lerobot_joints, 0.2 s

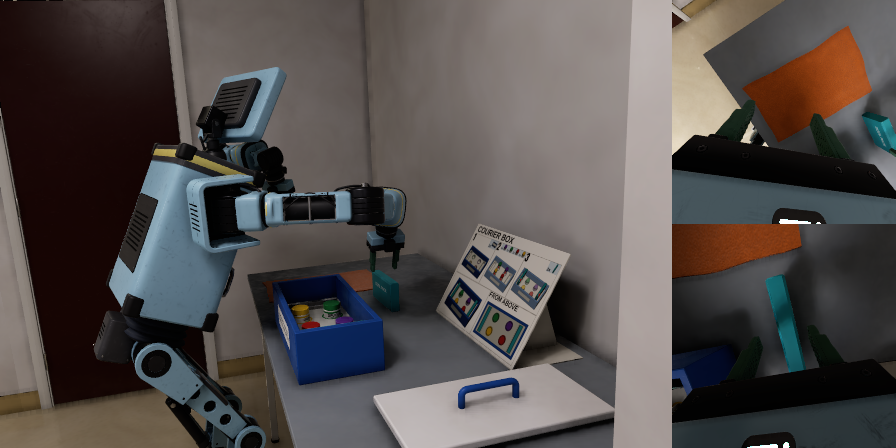R joints 116 39 -101 88 99 -64 -28, 574 -171 132, 7 29 -96, 96 -27 -1, 64. L joints 143 50 -101 130 95 -91 108, 417 219 286, 24 13 -96, 50 -87 1, 78. Torso joints 418. Base. Camera -360 -1501 591, 49 85 -19, 86 -51 -6
{"right_j1.pos": 116.1, "right_j2.pos": 39.1, "right_j3.pos": -101.1, "right_j4.pos": 88.3, "right_j5.pos": 99.2, "right_j6.pos": -64.1, "right_j7.pos": -27.6, "right_grip.pos": 58, "left_j1.pos": 143.1, "left_j2.pos": 49.7, "left_j3.pos": -101.4, "left_j4.pos": 129.9, "left_j5.pos": 94.7, "left_j6.pos": -91.0, "left_j7.pos": 108.0, "left_grip.pos": 71, "t1.pos": 417.5, "forward.pos": 0.0, "left.pos": 0.0, "turn_left.pos": 0.0}

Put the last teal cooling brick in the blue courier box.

{"right_j1.pos": 116.3, "right_j2.pos": 38.4, "right_j3.pos": -101.5, "right_j4.pos": 87.5, "right_j5.pos": 99.3, "right_j6.pos": -63.7, "right_j7.pos": -28.5, "right_grip.pos": 58, "left_j1.pos": 147.3, "left_j2.pos": 58.8, "left_j3.pos": -102.4, "left_j4.pos": 132.2, "left_j5.pos": 93.8, "left_j6.pos": -93.5, "left_j7.pos": 100.4, "left_grip.pos": 73, "t1.pos": 416.3, "forward.pos": 0.0, "left.pos": -0.1, "turn_left.pos": 0.0}
